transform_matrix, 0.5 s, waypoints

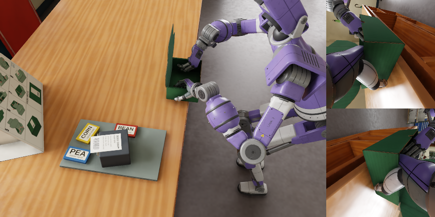R 523 -113 771, 73 -9 -67, -11 96 -26, 3, tips 17 35 125, 21 55 125, 4 51 124, -12 47 120. L 524 103 774, 72 0 -70, -1 100 -1, 24, tips 15 -27 124, 21 -66 125, 4 -66 125, -13 -67 121. Base. Camera 467 1089 1737, 8 -68 -73, -99 -14 2
right matrix: -0.670 -0.110 0.734 0.523 -0.262 0.961 -0.094 -0.113 -0.695 -0.255 -0.673 0.771; gripper: 0.003; thumb: 0.017 0.035 0.125; index: 0.021 0.055 0.125; middle: 0.004 0.051 0.124; ring: -0.012 0.047 0.120
left matrix: -0.698 -0.008 0.716 0.524 -0.012 1.000 -0.001 0.103 -0.716 -0.010 -0.698 0.774; gripper: 0.024; thumb: 0.015 -0.027 0.124; index: 0.021 -0.066 0.125; middle: 0.004 -0.066 0.125; ring: -0.013 -0.067 0.121
base: 0.000 0.000 0.000

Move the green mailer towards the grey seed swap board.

right matrix: -0.676 -0.091 0.731 0.527 -0.132 0.991 0.002 -0.116 -0.725 -0.095 -0.683 0.775; gripper: 0.000; thumb: 0.014 0.071 0.107; index: 0.019 0.029 0.111; middle: 0.004 0.046 0.121; ring: -0.011 0.042 0.117
left matrix: -0.678 0.072 0.731 0.526 0.087 0.996 -0.017 0.105 -0.730 0.052 -0.682 0.776; gripper: 0.012; thumb: 0.015 -0.033 0.124; index: 0.021 -0.059 0.125; middle: 0.004 -0.060 0.125; ring: -0.013 -0.061 0.121
